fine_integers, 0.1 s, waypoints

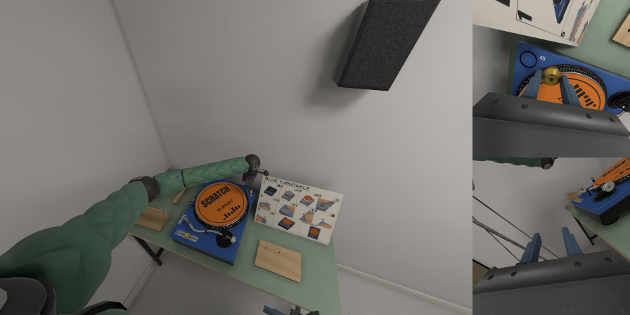R 225 -69 202, 24 97 0, 88 -22 -43, 42. L 757 32 189, -1 0 -100, -100 7 1, 36. Base. Head 9 39. Camera 143 13 924, 77 13 -63, 16 -99 0
22527,-6908,20228,-15152,-7136,-10577,4200,75680,3210,18943,21344,-22929,-112,3650,0,0,0,1604,6738

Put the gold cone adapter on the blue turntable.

22506,-6894,20232,-15164,-7155,-10586,4200,80197,3151,15845,20442,-23762,38,15,28,-37,4,1583,6738
